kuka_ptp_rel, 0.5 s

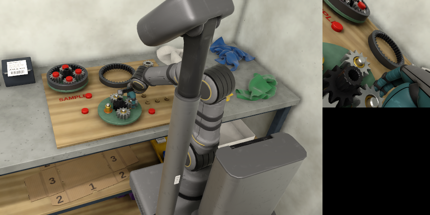R joints -7 -7 12 129 -33 28 53, 431 97 57, 0 0 -100, 99 -13 0, 36, tips 12 11 105, 20 60 105, 5 59 105. Torso joints 447. Base. Camera -464 419 814, 69 -35 -63, -38 -92 10

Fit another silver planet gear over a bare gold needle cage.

PTP_REL {A1 0.04, A2 0.13, A3 0.19, A4 0.22, A5 -0.52, A6 -0.22, A7 0.67}
GRIP(21.3)
SET_thumb({thumb_x -0.3, thumb_y -2.5, thumb_z 1.0})
SET_index({index_x 0.3, index_y 2.7, index_z 0.6})
SET_middle({middle_x 0.8, middle_y 2.1, middle_z 2.0})
